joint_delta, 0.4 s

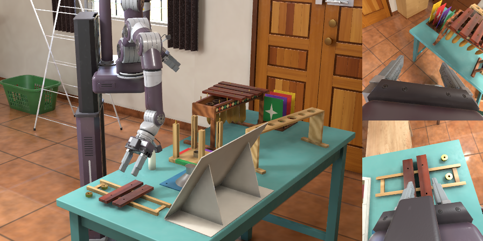R joints 73 50 38 87 61 -40 -8, 62 -629 91, -43 -52 -74, -78 62 2, 48. L joints 74 -8 59 134 104 50 -4, 266 296 260, 75 -9 -65, -9 -100 3, 94. Torso joints 786. Base. Camera 181 -2515 926, 4 95 -32, 100 -4 0

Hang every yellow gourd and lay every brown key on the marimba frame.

R539577486426474512492500 B500500500
